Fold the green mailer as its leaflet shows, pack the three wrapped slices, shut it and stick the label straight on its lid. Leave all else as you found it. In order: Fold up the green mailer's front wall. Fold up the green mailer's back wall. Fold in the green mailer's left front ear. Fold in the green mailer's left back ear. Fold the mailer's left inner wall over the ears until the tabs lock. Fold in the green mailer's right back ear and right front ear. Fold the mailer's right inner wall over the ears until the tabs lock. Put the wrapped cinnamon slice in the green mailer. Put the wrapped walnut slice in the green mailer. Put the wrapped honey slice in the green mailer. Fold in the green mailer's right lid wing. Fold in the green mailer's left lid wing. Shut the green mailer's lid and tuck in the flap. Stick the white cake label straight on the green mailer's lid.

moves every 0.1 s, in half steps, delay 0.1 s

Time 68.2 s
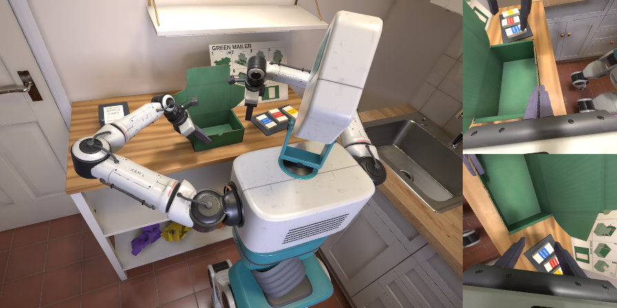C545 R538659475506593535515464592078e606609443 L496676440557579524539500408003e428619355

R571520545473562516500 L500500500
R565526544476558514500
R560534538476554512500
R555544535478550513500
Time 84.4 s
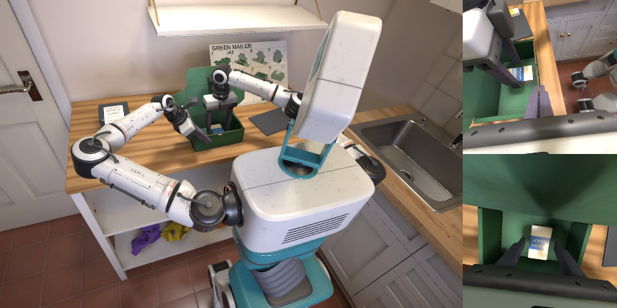C545 R504677462500600499592500539076e573621435 L496676440557579524539500408003e428619355

R534432519504496501500
R569462538505494503500e575478536
R598486554509494506500e615490552
R612498562509492506500e629502546
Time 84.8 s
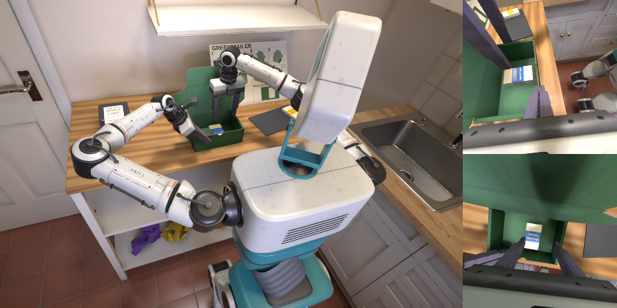C545 R512663466499600502591500541076e581613437 L495676440557579524539500408003e428619355

R613502565509492504500
R615502565511492505500
R615502565511490505500
R615502565509490504500e605512500
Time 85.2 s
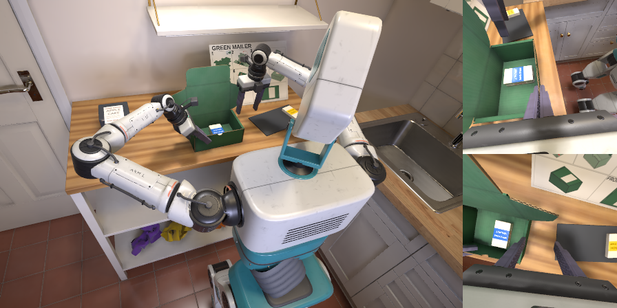C545 R537662481493599511588501547076e609615445 L496676440557579524539500408003e428619355

R613502565509492504500e601512491
R613502565511492507500e594514487
R610506562511492505500e585516483
R603510558509492504500e573516480
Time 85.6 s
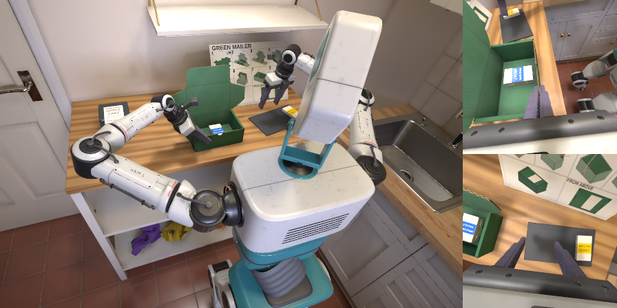C545 R563663495487598518585502553076e632618444 L496676440557579524539500408003e428619355

R594516553509494504500
R586522549507494504500
R581526546507494504500
R581526546509494504500
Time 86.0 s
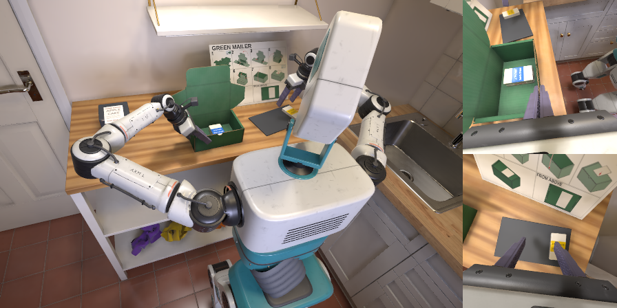C545 R584666508482596523581501558076e646623440 L496676440557579524539500408003e428619355

R565522535508496502500
R533510517
hold
R498498501
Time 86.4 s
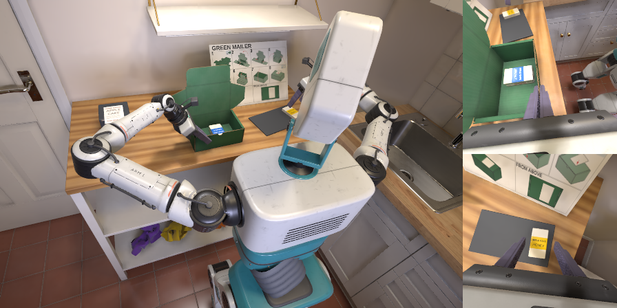C545 R597671515479594527579500561076e653626437 L496676440557579524539500408003e428619355

hold
hold
R496532499
R494564498
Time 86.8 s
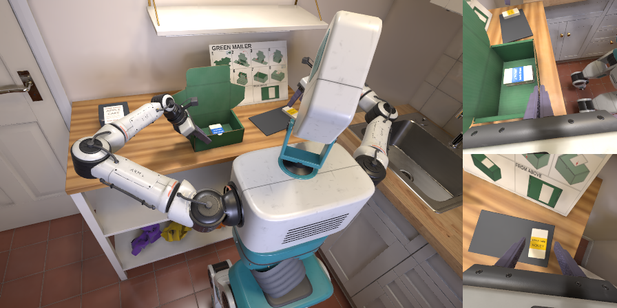C545 R597671515480594527579500561076e652626437 L496676440557579524539500408003e428619355

R498570499e512520493
R500556500
R501530498
R501510498
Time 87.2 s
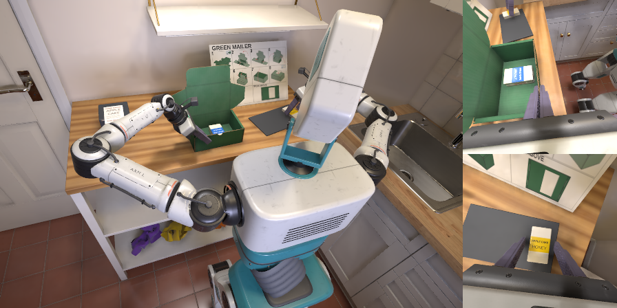C545 R596684515480594527580500561076e654631437 L496676440557579524539500408003e428618355

hold
R500500500500500500497
hold
hold
hold
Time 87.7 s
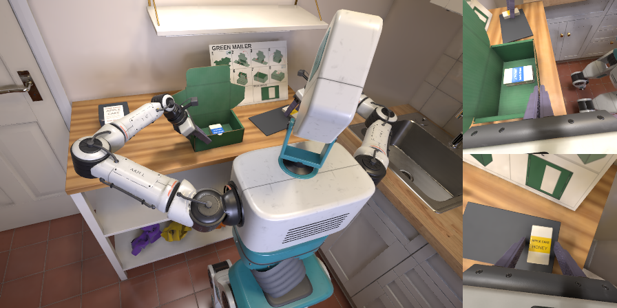C545 R596685515480594527579500561074e654631436 L496676440557579524539500408003e428618355

R500500500500500500497
hold
R500500500500500500497
hold
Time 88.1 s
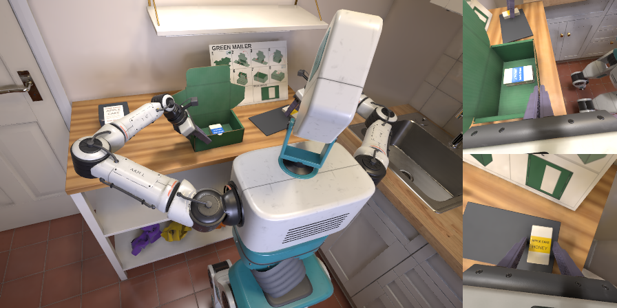C545 R596685515480594527579500561067e654631436 L496676440557579524539500408003e428618355

R500500500500500500497
hold
R500500500500500500497
hold
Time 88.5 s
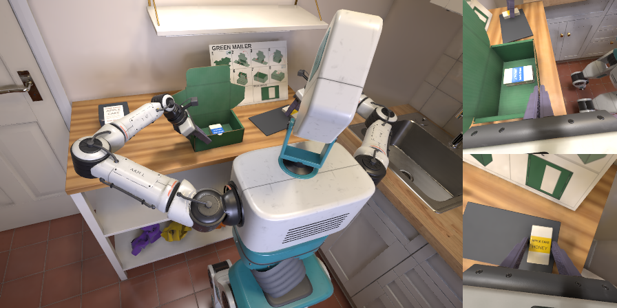C545 R596685515480594527579500561061e654631436 L496676440557579524539500408003e428618355

R500500500500500500497
hold
R500500500500500500497
hold
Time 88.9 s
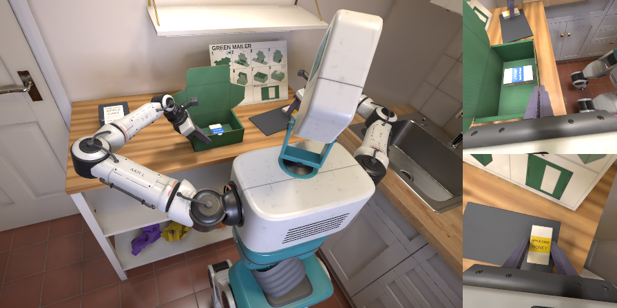C545 R596685515480594527579500561055e654631436 L496676440557579524539500408003e428618355

R500500500500500500497
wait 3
R498458499
R491420494
R467418475500502500500
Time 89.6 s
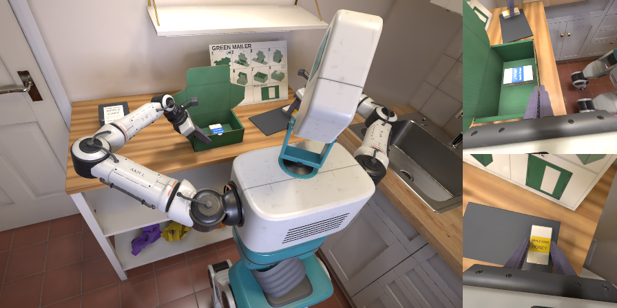C545 R596682515480594527580500561054e654630437 L496676440557579524539500408003e428619355

R441440456498504499500
R417458437498504499500e479476509
R402468425498504499500e472476511
R397472420498506499500e461478517
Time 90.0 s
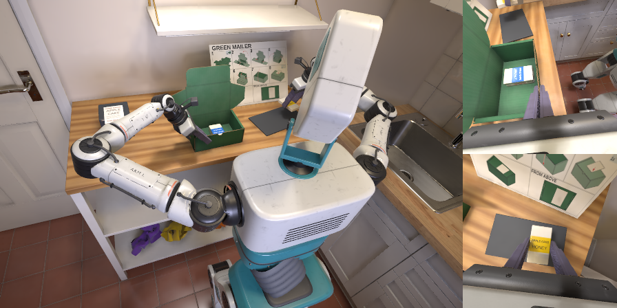C545 R584668506480594527581500559054e651624438 L496676440557579524539500408003e428619355

R397474420496506499500e450474518
R394474423498506501500
R393478425498508501500
R390482430499512502500
